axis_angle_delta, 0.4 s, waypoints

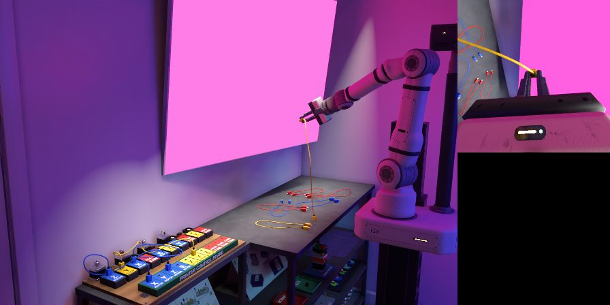R -111 -450 470, -21 -88 -43, 16 -46 87, 11. Base. Camera 1684 295 654, -83 -53 -18, -54 84 0

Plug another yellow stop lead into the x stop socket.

position: -4.4 1.9 0.5; rotation: -0.19 -0.54 -0.82 17.5; gripper: 0.0
